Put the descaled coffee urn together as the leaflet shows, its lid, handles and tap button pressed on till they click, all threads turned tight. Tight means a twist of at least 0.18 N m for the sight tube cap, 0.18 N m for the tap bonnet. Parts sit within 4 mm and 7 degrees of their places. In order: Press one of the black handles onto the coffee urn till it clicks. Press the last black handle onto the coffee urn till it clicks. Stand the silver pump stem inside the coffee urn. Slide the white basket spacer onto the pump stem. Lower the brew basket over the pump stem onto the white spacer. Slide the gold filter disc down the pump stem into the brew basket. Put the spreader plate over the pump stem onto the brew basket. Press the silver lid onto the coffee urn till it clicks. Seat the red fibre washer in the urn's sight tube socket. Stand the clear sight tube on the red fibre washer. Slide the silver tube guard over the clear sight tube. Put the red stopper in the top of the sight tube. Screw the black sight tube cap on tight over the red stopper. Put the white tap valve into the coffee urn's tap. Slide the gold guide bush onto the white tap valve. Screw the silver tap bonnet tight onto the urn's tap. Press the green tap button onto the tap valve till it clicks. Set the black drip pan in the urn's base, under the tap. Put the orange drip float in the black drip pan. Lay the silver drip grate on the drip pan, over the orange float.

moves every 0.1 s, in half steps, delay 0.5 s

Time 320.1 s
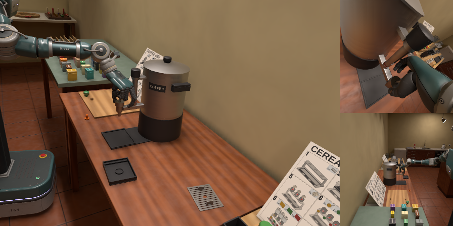C527 R469618497500600500595500468050t515512624i523577625m506576625r490540566l479539560e367564478

R472498465
R496498472i499492499m500499500
R542498480m500501500
R561500497i500498500
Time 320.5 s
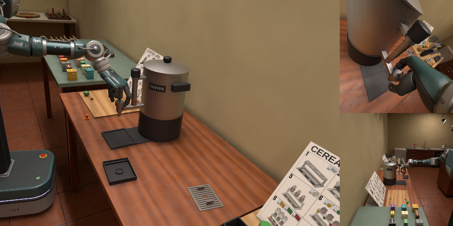C527 R463618497501600500595499468046t517519624i524579625m507582626r490540566l479539560e362561473

R540500517i500501500
R510498528m500501500
R499496532i500502500
R504496535t505502500
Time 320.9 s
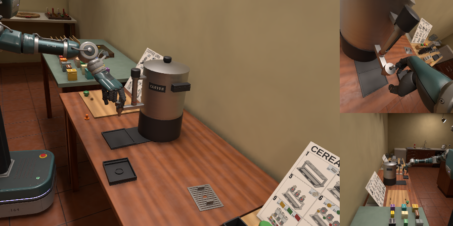C527 R460618489500600500595500468044t515517624i524577625m506575625r490540566l479539560e359557469

R512496534t507504500
R500496534t508507500
R469498533t508511500
R456498525t505510500
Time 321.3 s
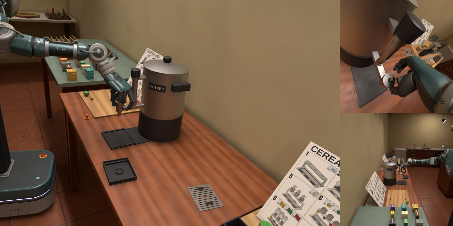C527 R468618490500600500595500468046t510515624i524576625m506576625r490540566l479539560e365562475

R466498512t499501500
Rt497498500
Rm500494499
Rm500492499
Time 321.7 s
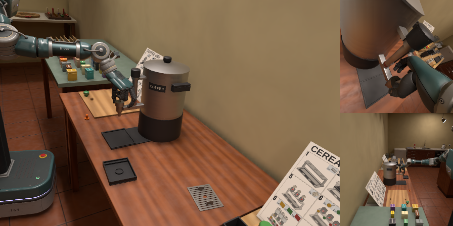C527 R469618497500600500595500468050t514511624i524577625m506577625r490540566l479539560e367564477

R492498495m500491499
R487498481499502503500m499490498
R480498469m499489498
R476500464m499488498
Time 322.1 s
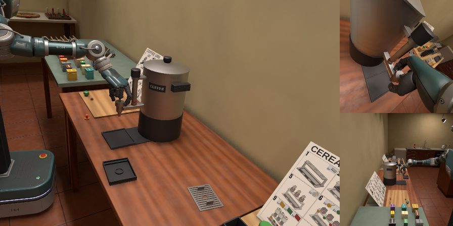C527 R464618500501600500595499468046t517519624i524577625m506583626r490540566l479539560e364563475

R474500463i499497500m499487498
R470500464i498493500m499489498
R496500472i498490500m500499500
R542500480i499491499m500505501
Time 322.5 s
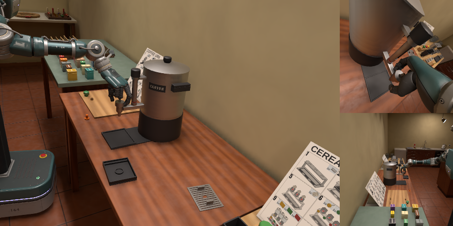C527 R463618498500600500595500468047t515517624i524577625m507583626r490540566l479539560e363562474

R563498496i500498500m501507501
R540500517i501501500
R512498526i501503500
R498496530
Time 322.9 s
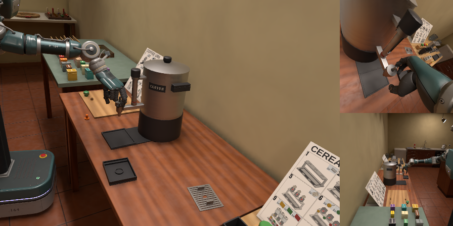C527 R459618491500600499594500467044t515517624i524582626m506570624r490540566l479539560e359558469

R502496533i500501500
R511498536t506502500
R498498535t507504500
R470498534t508508500
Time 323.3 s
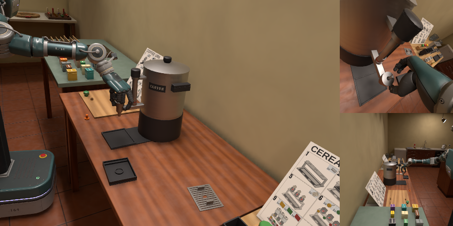C527 R468618489499600499594501467044t513516624i523575625m506576625r490540566l479539560e365562475

R453498517
R461496491t499501500
R485498476500496500500t497499500m499497500e489480483
R506500476501490502500m498492499
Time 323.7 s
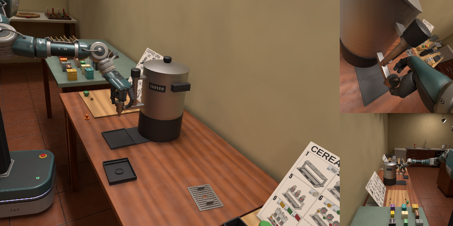C527 R468618494499600499594501467050t511511624i524577625m507576625r490540566l479539560e367564477

R513500484501488502500m498491499
R509498497500492500500m499494499
R503498501m500499500
Rm501502500
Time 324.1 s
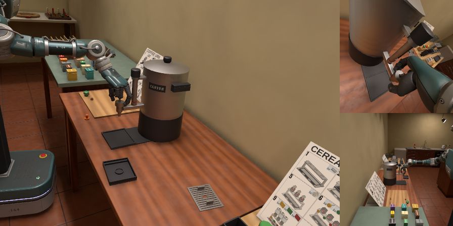C527 R463618499500600499595500468047t518518624i524577625m508584626r490540566l479539560e363563474

hold
hold
Rt500502500i500497500m500497500
Rt500508500i500492500m500491500
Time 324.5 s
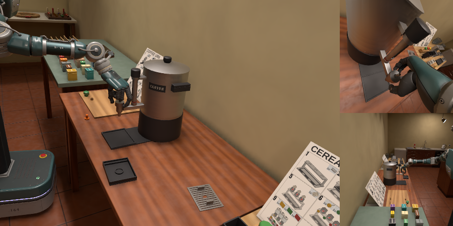C527 R465618495499600500596501473043t515517624i524577625m506575625r490540566l479539560e363561473

Rt500512500i500488500m500488500
Rt500511500i500490500m500493500
Rt500505499i499498499m500498498r500500499l500500499
Rt501517495i498494497m499493496r500500497l501501498
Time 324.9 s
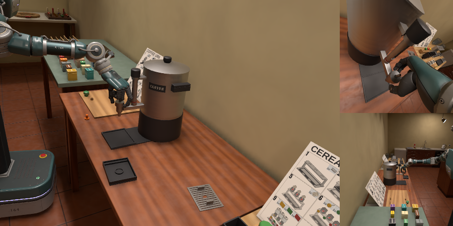C527 R465618495499600500596501474044t515517624i524577625m507577625r490540566l479539560e363561473

Rt503528490i498488496m499488494l501500497
Rm499487495r500500497l501501497
R498496501500504500500t503529490i499484496m500484495r500500497
R498496501500518500500i498483496r500500497l500500498
R499496503500536500500t502528491r500500497l500500498
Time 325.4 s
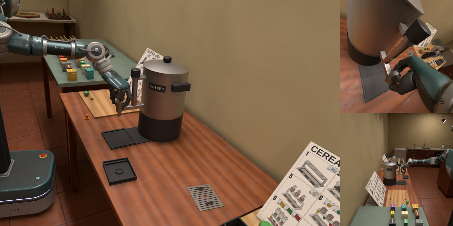C527 R465618495499600500596500474033t515522625i524570626m507571626r490540566l478539560e363561473

R497498503500546500500i497484496r500500497l500500498
R496498501500548500500
R496498501498546501500t507529490m499484494r500501497l500501498
R496498501498548501500
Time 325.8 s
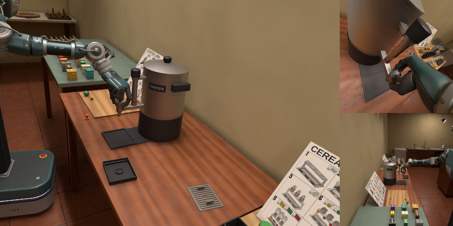C527 R465618495499600500596501473031t516525624i524571625m506571625r490540562l479540556e363561474

R496498501498548501500
R494498500498546501500t510529490r499501499l500501499
R494498500498536501500
R494498500500524500500t512528490r499501499l500501499
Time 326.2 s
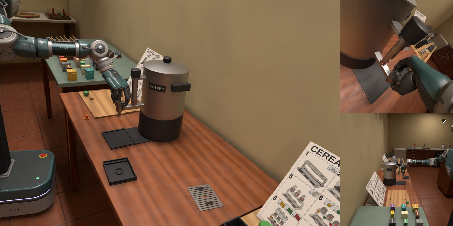C527 R465618495499600500585501447030t511525624i524569625m507570625r490540559l479540554e366565478

R496498501500500500500
R496498499500492500500t513528490r500502499
hold
hold
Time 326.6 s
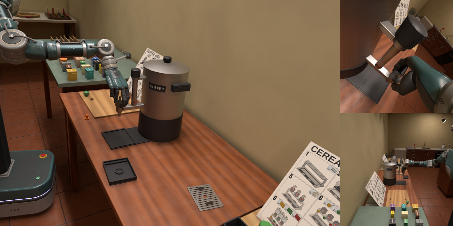C527 R466618495500600500564500423029t510525623i525569625m506570625r490541557l478541552e371569485

hold
Rt511526492i497486496m499485495
Rt505512497i498494498m500493498
Rt499500500i500501500m501500500
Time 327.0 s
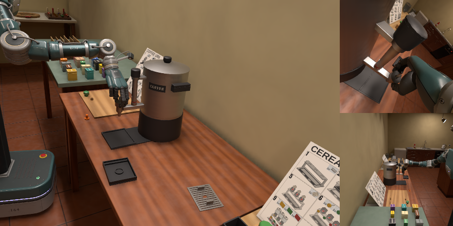C527 R465618495500600500560500420029t511525624i525569625m506570625r490542556l478542551e371570486

Rt500499500m500501500
R496498501t500499500i500502500m500502500
Rt500499500i500502500m500502500
Rt500497500i500503500m500504500
Rt502489500i499509500m500509500r500498504l501498502
Rt502491500i499507500m500506500r500499503l500499503
Rt502494500i499505500r500498507l501498506
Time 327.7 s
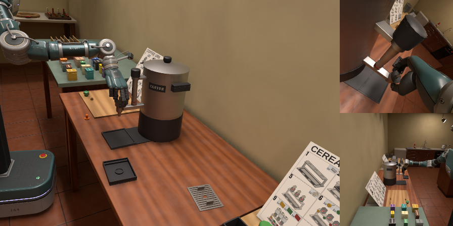C527 R465618495500600500560500420033t512523624i526571625m507571625r490543556l478542551e371570486

Ri499501500r500500504l500499504
Rt501500500i499500500r500499503
Rr500500502l500500502
Rr500500502
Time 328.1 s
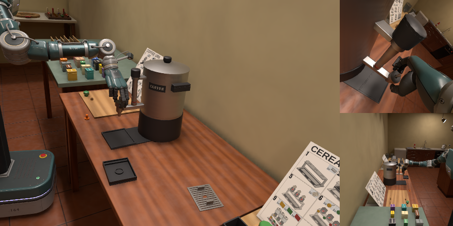C527 R465618495500600500559500419046t513517624i525577625m506578625r490542557l478541552e371570486

R496496501r500500502
R496482501r500500502l501500501
R496460501l501500501
R496438506r500499501
R491426512500498500500r500499501
R475444537500494500500
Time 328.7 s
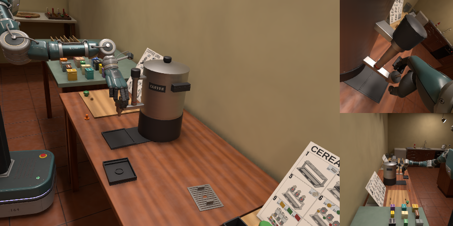C527 R465618495500600500559500420051t514514624i524580625m506580625r490541564l478539558e372570486

R456478567500490500500
R441512590500488500500e485518501
R440528597500488500500e485522506
R438534597501486502500
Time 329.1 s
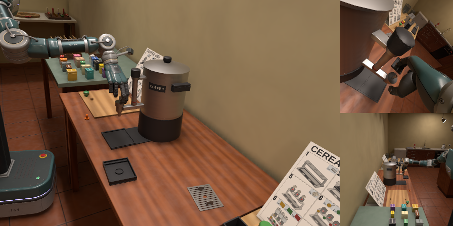C527 R465611495500600500559500420051t514514624i524580625m506580625r490541565l479539559e372568485

R437538596501486502500
R437538596500486500500
R437538596500486500500
R440536597501486502500
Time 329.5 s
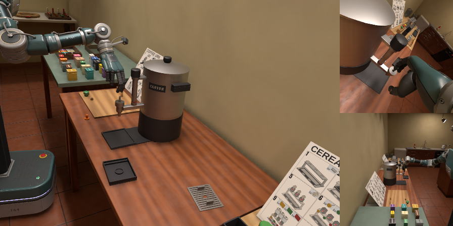C527 R458606507500600500564499423051t514514624i524580625m506580625r490540566l479539559e370569484

R439536595501486502500e495534534
R439538595500486500500e494534536
R437538596500488500500e492534541
R437536596500488500500e492536548
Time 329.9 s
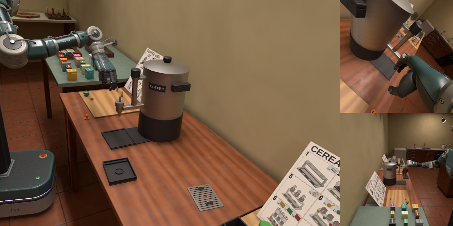C527 R445613526500600499571499430051t514514624i524580625m506580625r490540566l479539559e367575487

R437538596500486500500e491536550
R439538595500486500500e490536553
R439538595500486500500e491534557
R439538595500486500500e490532559
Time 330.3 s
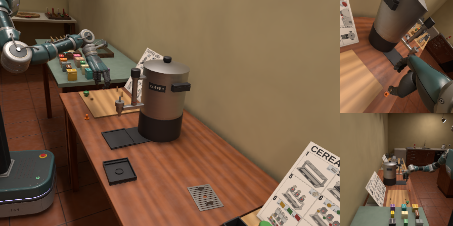C527 R433621545500600499578500437051t514514624i524580625m506580625r490540566l479539559e366583494

R439538595500486500500e488530560
R440538592501488502500e486528561
R442540587500488500500e483524559
R450542574500488500500e483520551
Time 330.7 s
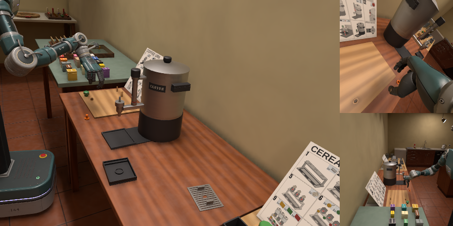C527 R420629565500600499583500445051t514514624i524580625m506580625r490540566l479539559e364590505

R460542559500490500500e485516540
R473538537
R486532520
R494522507
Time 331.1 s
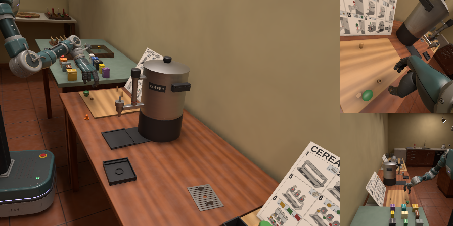C527 R408637584499600499588500453051t514514624i524580625m506580625r490540566l479539559e361597518

R497512503
hold
hold
R496516501502498499500t501501501i500499500m500499500
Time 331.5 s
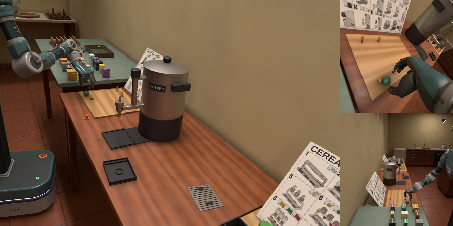C527 R400646596499600499591500458051t515514624i524580625m506580625r490540566l479539559e358600527

R496532501t501504500i500498500m500498500
R498538501502498499500t501508500i500496500m500496499r500500498l500500499
R499530503t500502500i500499500m500499500r500501500l500500501
R498518501t500498500m500501500r500500501
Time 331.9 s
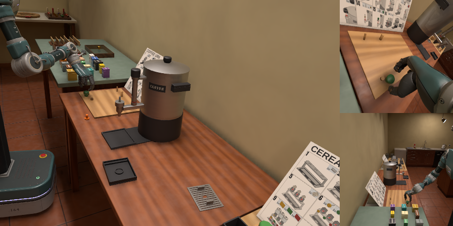C527 R400649597499600499591500458051t514514624i524580625m506580625r490540566l479539559e357601527

Rr500500501
R498500501m500501500
hold
hold
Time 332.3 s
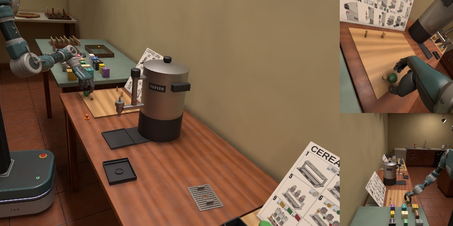C527 R399654597500600500591500459046t515517624i524578625m506578625r490540566l479539559e356601527

hold
Rt500506500i500494500m500494500
Rt500511500i500489500m500489500
Rt500512500i500488500m500488500
Rt500511500i500489500m500488500
Rt500505500i500494500m500495500
Rt500503499i500498499m500498499l500500499
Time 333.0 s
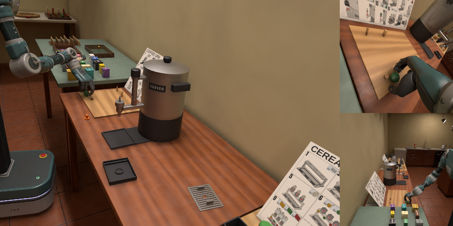C527 R400657597500600500591500460048t515515624i524578625m506578625r490540566l479539560e355602527

Rt501515496i499494498m500494497r500500497l500500498
Rt502525491i498489496m499489495l500500497
R498488501t503528490i498487496m499487494r500500497l501500497
R497468499t503528490i498485495m499485494r500500497
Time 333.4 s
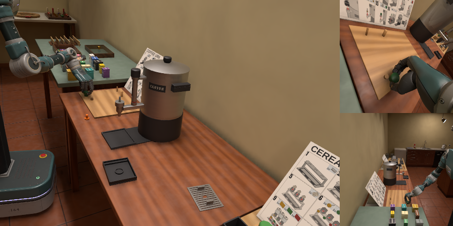C527 R399657597500600500591500460027t515525625i524567626m506567626r490540566l479539560e355602527

R503450484r500500497l501501498e516490479
R511442460r500500497l500500498
R518442434r500500497l500500498
R523446417l500500498
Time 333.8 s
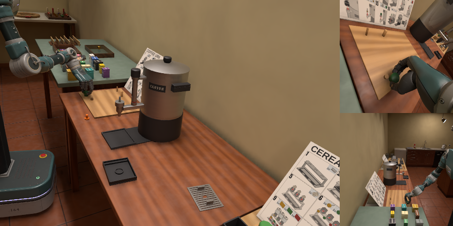C527 R400657597500600500591501460024t515526624i524565625m506566625r490540564l479539558e355602527

R526450407t502527490r500501497l500501498e509466414
R528454402e509458407
R532454401l500501498e507452408
R534454402e502448412
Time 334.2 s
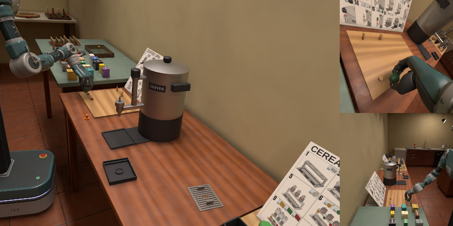C527 R400648593500600500592500460023t516527624i524565625m506566625r490540561l479540555e357600523

R539454403r499501499e501442415
R542454406e500436419
R547454406e500432423
R549452407r500502499l500501499e500430430
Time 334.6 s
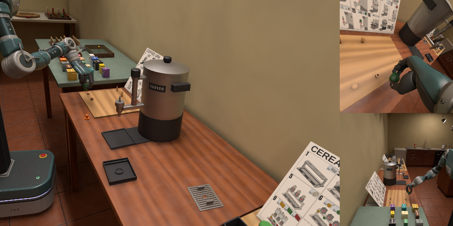C527 R406638575500600500592500460023t516527624i524565625m506566625r490541558l479541553e359593506

R552452410e497428435
R556452414e496430444
R558452415e497430452
R561452416e497434458
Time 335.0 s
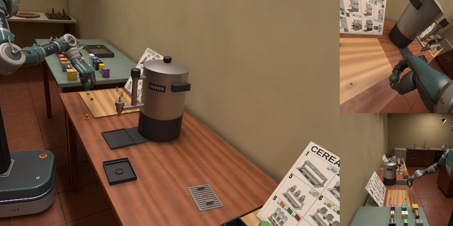C527 R414628555500600500592501460023t516527624i524565625m506566625r490541557l478541552e359582488

R566452418499502498500e501440468
R569454421
R571454425
R573452426
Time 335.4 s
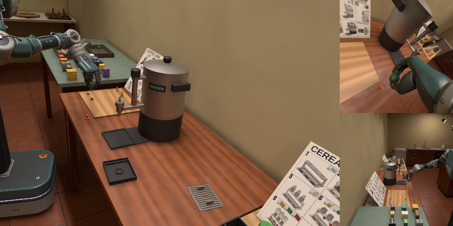C527 R425619536499600500592501460023t516527624i524565625m506566625r490543556l478542551e359568475

R573456431
R571460433
R565470440
R558482449
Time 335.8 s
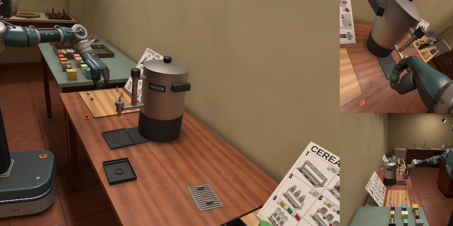C527 R437610521500600500591500459023t516527624i524565625m506566625r490543556l478542551e360556469

R542498463
R522512479
R505516492
R499510498
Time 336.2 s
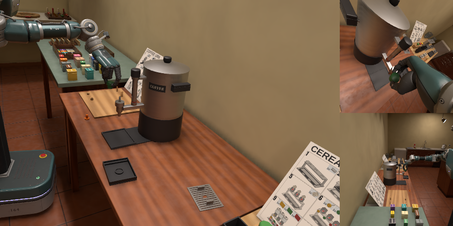C527 R455601505500600500591501459023t516527624i524565625m506566625r490543556l478542551e362552469

hold
hold
hold
R498502501
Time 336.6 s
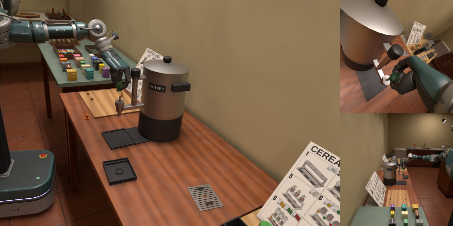C527 R465600496500600500591500459023t516527624i524565625m506566625r490543556l478542551e366553471

R498506501
R498510501
R498510501499500498500
R498510501
R499508503
